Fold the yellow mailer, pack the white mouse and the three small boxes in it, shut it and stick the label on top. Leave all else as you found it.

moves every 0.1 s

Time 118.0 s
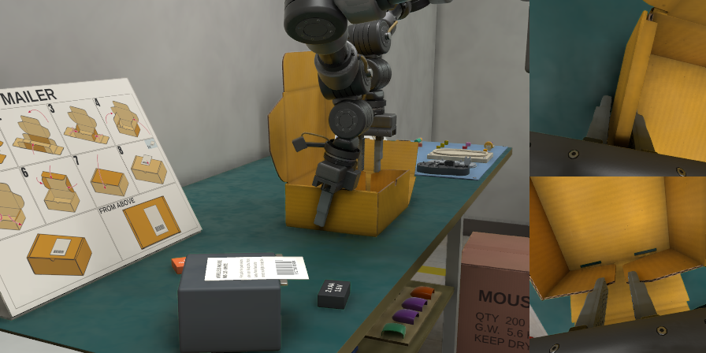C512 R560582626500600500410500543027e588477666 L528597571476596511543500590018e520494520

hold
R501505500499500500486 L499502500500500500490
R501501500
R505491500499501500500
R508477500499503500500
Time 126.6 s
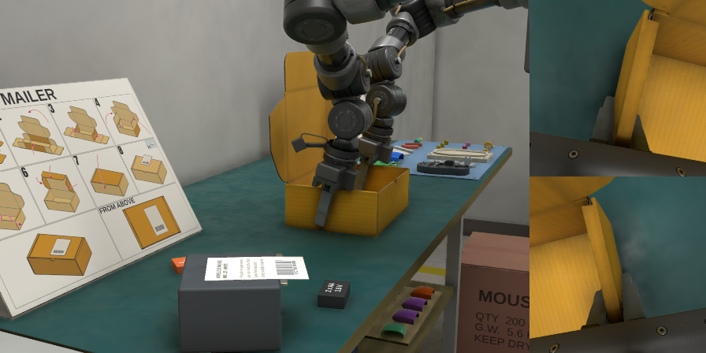C512 R554594627475596510543502590011e592493668 L528597571477597511543500590010e520494520

hold
R501500500
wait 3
R501503500501500499509
R500506500
R500509500
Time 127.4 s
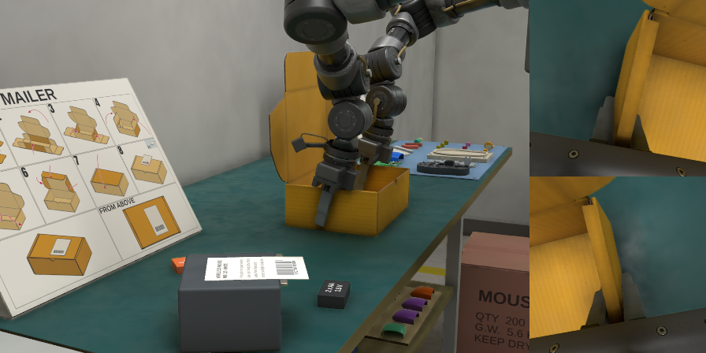C512 R554595627476596511543501590012e592494668 L528597571477597511543500590010e520494520

R501512500
R501515500501500500509
R501515500
R500513501500500500500
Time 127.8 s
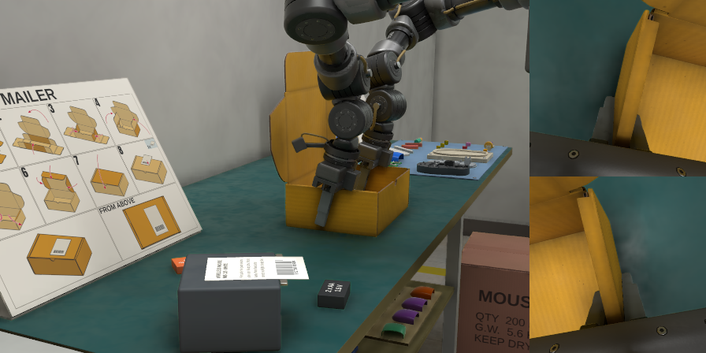C512 R554597627476597511543500590012e591495667 L528597571477597511543500590011e520494520

R500514501
R500515501
hold
hold
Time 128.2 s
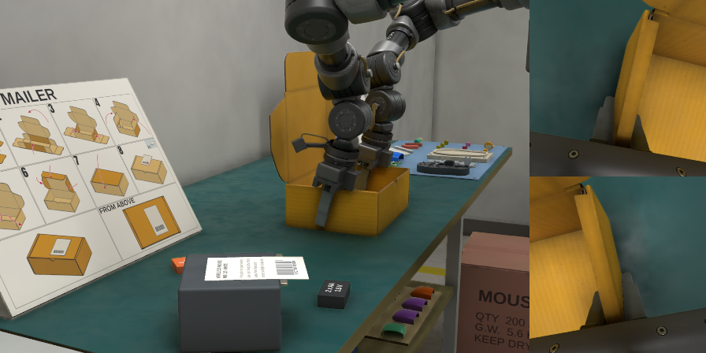C512 R555598627478597510543500590012e591496667 L528597571477597511543500590010e520494520

hold
R499513502501500502510 L499501501500500501510
R499513502501500502505 L499501501500500501508
hold
R498513502
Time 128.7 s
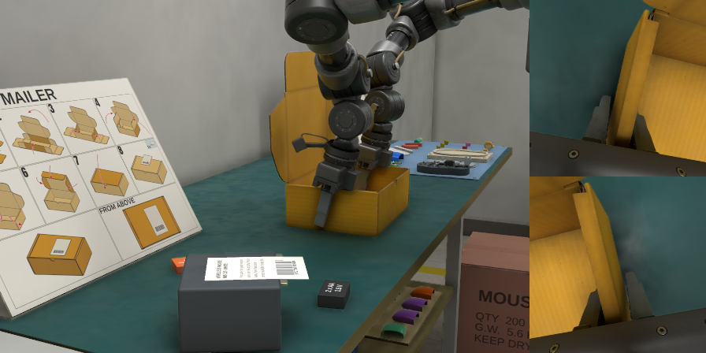C512 R555598627479597509543501590017e591496667 L528597571477597511543500590018e520494520

hold
hold
R497512503503500504500
hold
R498510503
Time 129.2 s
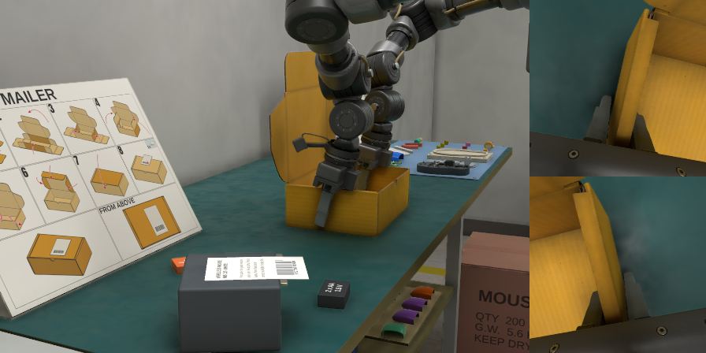C512 R555598627479597509543501590017e591496667 L528597571476597511543500590018e520494520

R498507502
R498504502
R498501502
R498500502 L498501501
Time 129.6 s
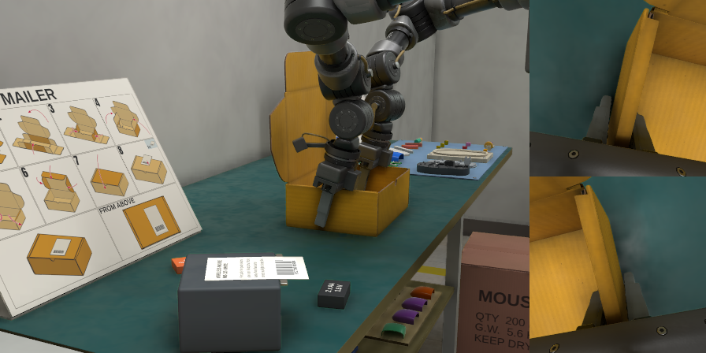C512 R555597627478597510543500590017e591496667 L528597571476597511543500590018e520494520

R498500502
hold
hold
hold
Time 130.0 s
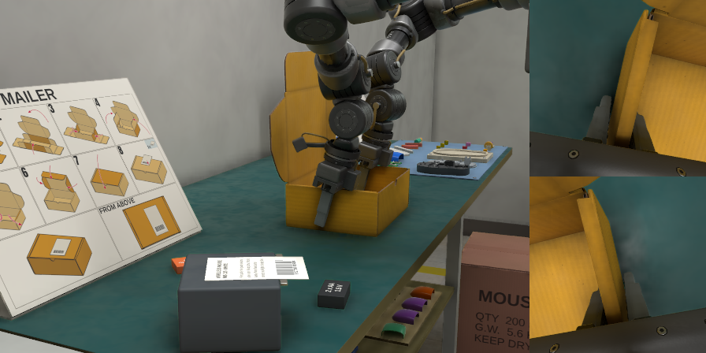C512 R554597627477597511543500590017e591495667 L528597571476597511543500590018e520494520

R500496501501500500482e496494498 L499501501500500500490
R500492501502500500500
R499493501502500500500
R499496500502500500500 L499501499500500501496
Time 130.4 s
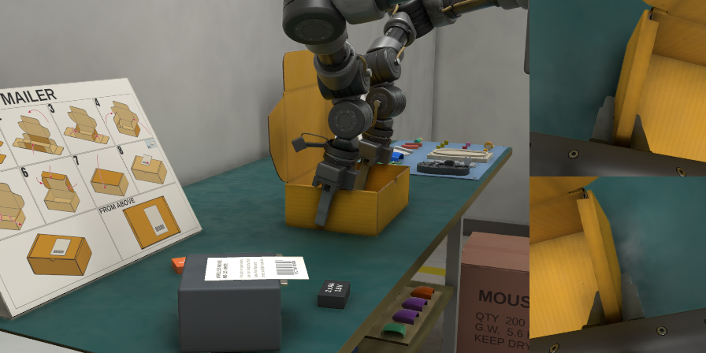C512 R555595628477597513543498590010e589493666 L528597571477597512543499590011e519494519

R499498499500500501500
R500499499497500502500 L500502499499500501496
R500500499495500503500 L500502499498500501504
R499499498493500504500
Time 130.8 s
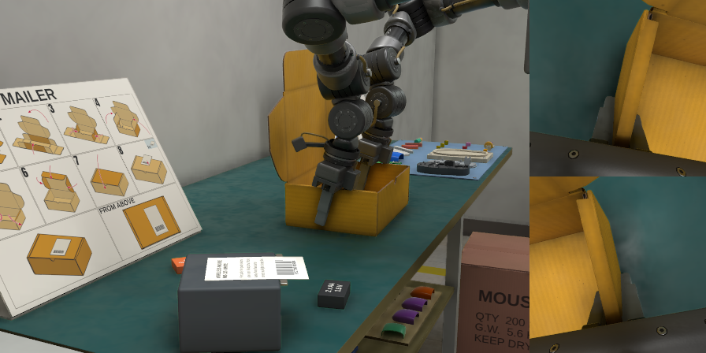C512 R555595628477596513543498590010e590493666 L528597571477596512543499590010e519494519

R499498497491500504500 L499502499
R499497497491500504500
hold
R499496497495500503500
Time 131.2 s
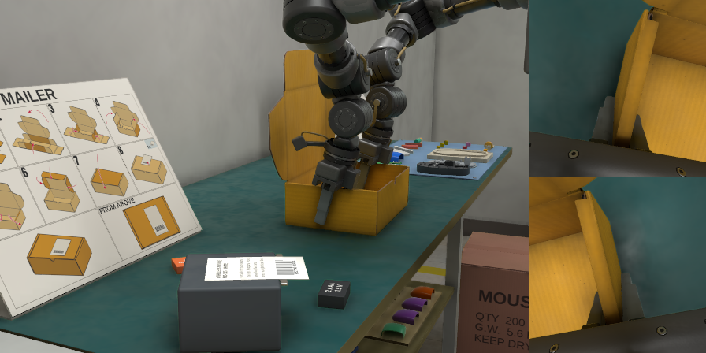C512 R554595628476596511544501590010e592494668 L527597572476596512543500590011e520493520

R500497497497500501500
R500497498499499500500
L500503498499500500500
hold
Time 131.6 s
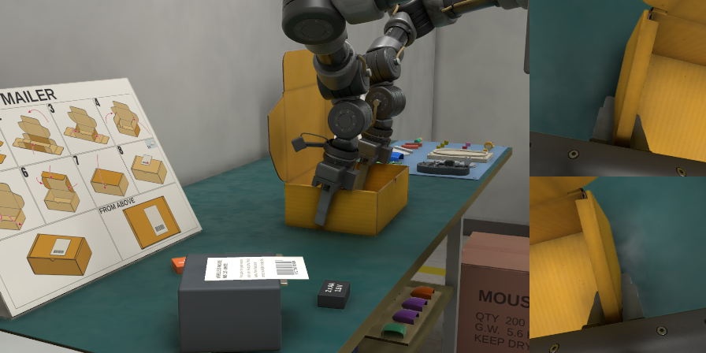C512 R554595628477596513544499590010e590493667 L527597571477596513543499590011e519494519

L500502499
hold
hold
R500501498498500501509
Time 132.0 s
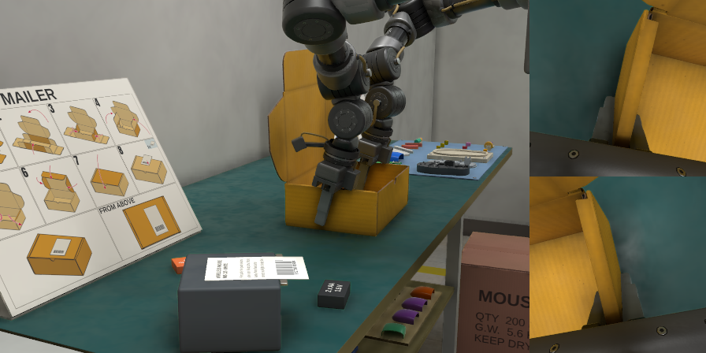C512 R554595628477596513543499590010e590493667 L528597571477596512543499590011e519494519

R500504498
R501507499
R501508500
R501509500
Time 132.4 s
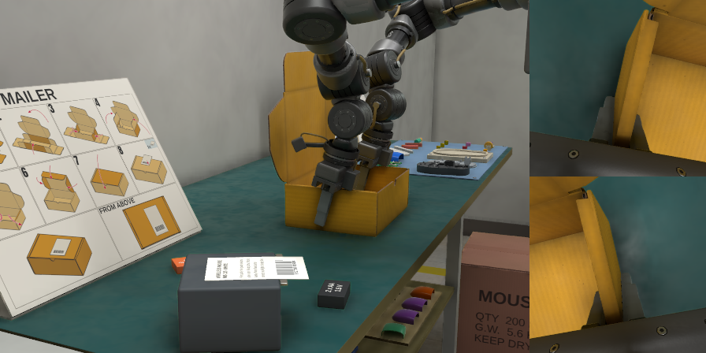C512 R554597627476596511544500590010e591495667 L527597571477597511543500590011e520494520

R501511500
R500513500
R500514500
R500515500501500501509
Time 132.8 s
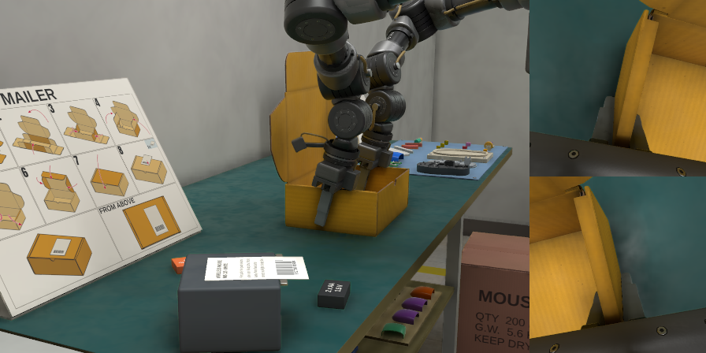C512 R554598627477597510544501590011e591496667 L528597571477597511543500590011e520494520

R500517501
hold
hold
hold
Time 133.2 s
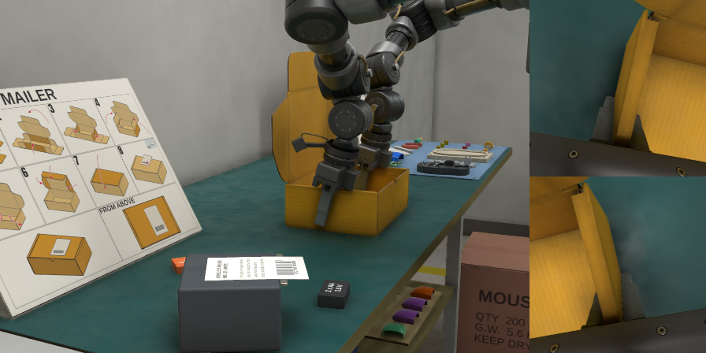C512 R555598627479597510544500590011e591496667 L528597571477597511543500590011e520494520

hold
hold
R499515501501500503510 L499501501500500501510
R499515501502500503507 L499501501500500501508
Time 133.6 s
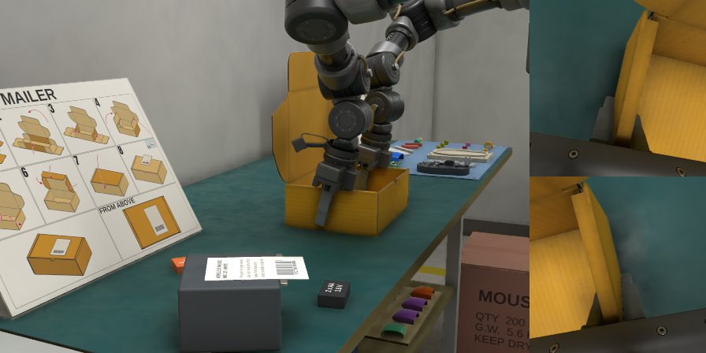C512 R555598627479597510543500590011e591496667 L528597571477597511543500590013e520494520

hold
hold
R498514502502500504500
hold
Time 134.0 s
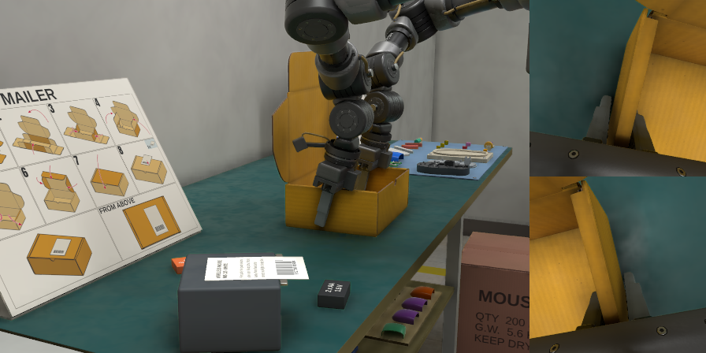C512 R555598627480597509543500590018e591496667 L528597571476596511543500590019e520494520

R498510502
R498505503
R498501503
R499499502
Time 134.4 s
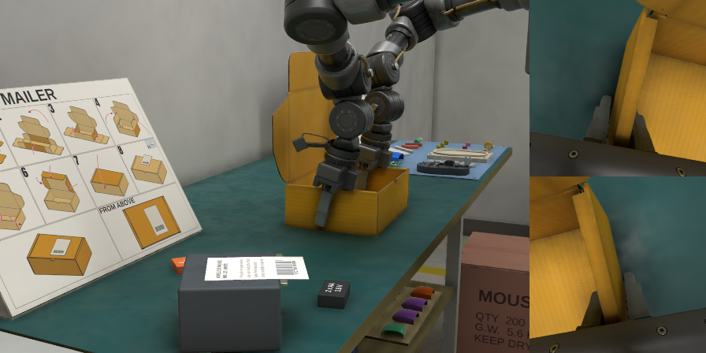C512 R555598627479597510543500590018e591496667 L528597571476596511543500590019e520494520

R499498501
R499499501
hold
R500500500
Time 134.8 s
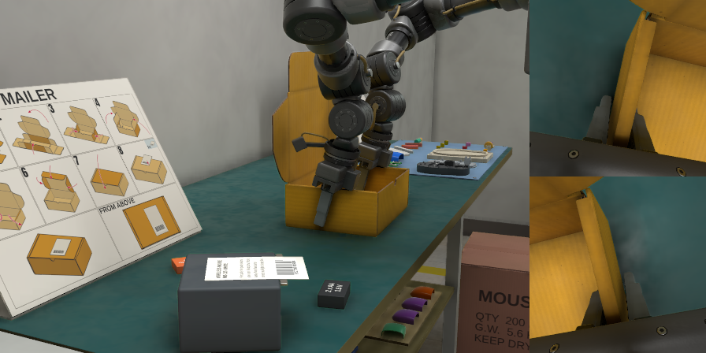C512 R554597627477597511543500590018e591496667 L528597571476596511543500590019e520494520

hold
hold
hold
R500484500500500500540e498486502 L500485500500500500540
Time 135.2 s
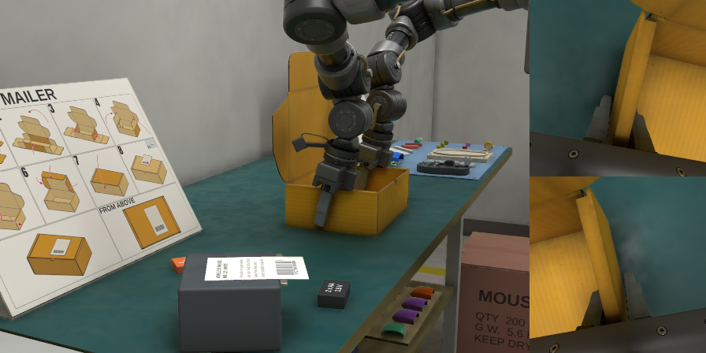C512 R554597627476596512543500590018e591496667 L527597571476596511543500590019e520494520

R500466500500500500540e497473504 L500468500500500500540
R503447498500500501540e497460505 L503448499500500500540
R510441496500500500533e499457506 L509441494500500500540
R518446499e504460508 L511445486500498500536
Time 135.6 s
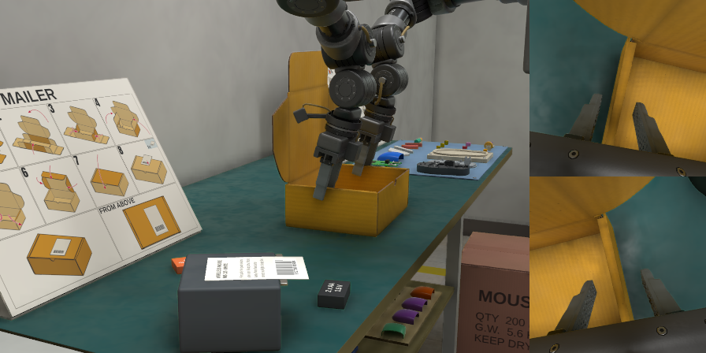C512 R556580627476596511543501590065e590482669 L529580570476596512543500590048e517481519

R524458508500499499500e512466514 L509458476500494500500
R528477526500497500500 L496477461500487499500
R529489545500495500500 L483490449500481498500
R529498559500494499500 L473498439500477498500e485495444
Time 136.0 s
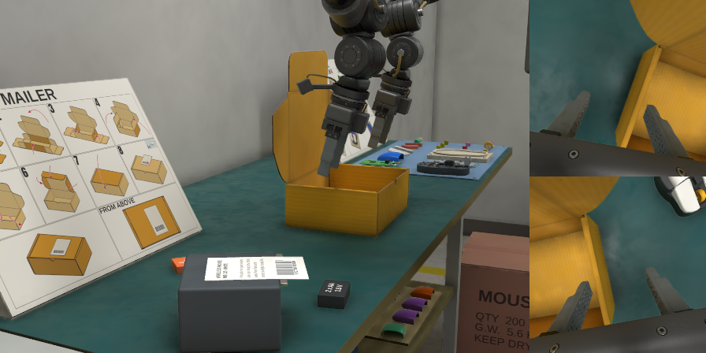C512 R566568636475596510540500592069e602473679 L528568556475597509529499596070e514471509

R526500563500493499500 L470501436500474498500e488496441
R514503566500491500500 L468503434500471498500e492497439
R498504565500489500500e556503521 L467506435500468498500
R475504561500488500500e525500509 L465507440500465498500
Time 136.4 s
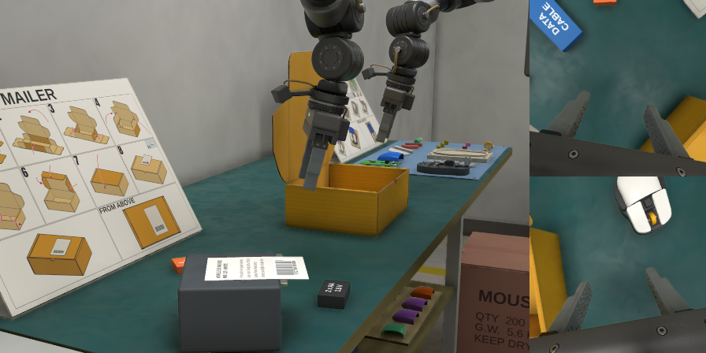C512 R572569661475597507529501596069e630475693 L516569531476597500491498600070e510470485

R458504554501487500500 L463510445500463497500
R451508544501488500500 L464514451501463497500
R450507538500489500500 L464513454501462497500
R461505528500491500500 L468512458500464498500
